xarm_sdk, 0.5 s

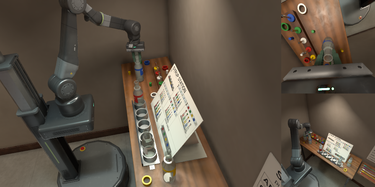R 500 234 168, 0 0 -100, -96 27 0, 27. Base. Camera 425 -963 892, 4 76 -65, 98 -15 -11
arm.set_servo_cartesian([500.4, 234.0, 167.6, 180.0, 0.1, -105.8])
arm.set_gripper_position(205)
base.move(0.0, 0.0, 0.0)

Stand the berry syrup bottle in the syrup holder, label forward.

arm.set_servo_cartesian([500.6, 234.4, 210.3, 180.0, 0.1, -101.1])
arm.set_gripper_position(0)
